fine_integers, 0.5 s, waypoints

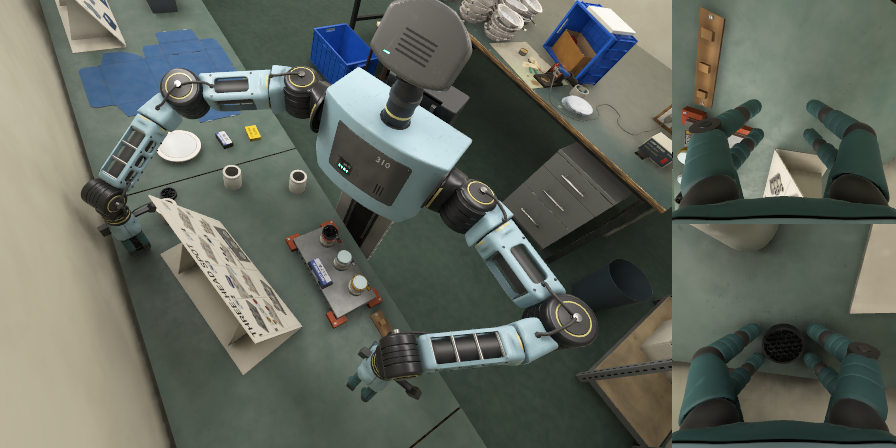R 522 -428 16, 0 0 -100, 20 98 0, 47, tips 19 -32 131, 19 32 131, -19 31 131, -19 -31 131. L 418 285 152, 0 0 -100, 100 1 0, 46, tips 19 31 131, 19 -31 131, -19 -32 131, -19 31 131. Base. Camera 633 163 944, -51 -18 -84, -59 78 19
52150,-42787,1551,-3202,-31234,-47,4722,1910,-3182,13116,1857,3160,13054,-1857,3101,13074,-1857,-3142,13081,41840,28503,15214,22110,22295,63,4586,1894,3092,13079,1857,-3114,13089,-1857,-3154,13097,-1857,3117,13140,0,0,0

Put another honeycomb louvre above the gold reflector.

52174,-42764,1519,-3194,-31237,-41,1584,1894,-1778,13127,1857,1923,13061,-1857,1765,13081,-1857,-1790,13090,41868,28505,15200,22112,22296,57,4608,1947,3126,13078,1857,-3151,13093,-1857,-3194,13082,-1857,3107,13146,-2,0,0
